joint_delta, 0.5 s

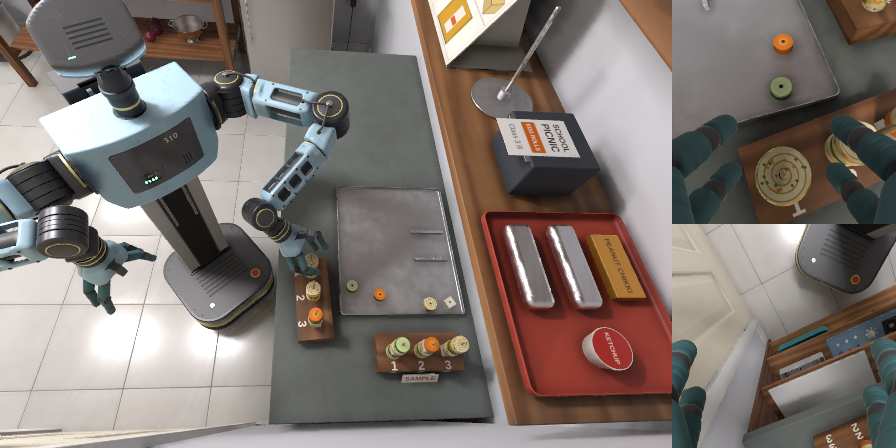R joints 143 70 -116 138 -61 94 133, 302 -220 273, 0 0 -100, -39 92 0, 112, tips 19 -66 131, 19 66 131, -19 66 131, -19 -66 131. L joints 98 36 -109 118 -127 93 28, 501 163 148, 55 34 -76, 53 -85 0, 61, tips 19 39 131, 19 -39 131, -19 -38 131, -19 39 131. Torso joints 736. Base. Camera 765 -105 1027, -31 38 -87, 68 73 8

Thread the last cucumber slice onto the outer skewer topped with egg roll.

R500499500499500500500500i500500500m500500500r500500500 L537557528437527442352501t500500500i500500500m500500500r500500500 B500500500
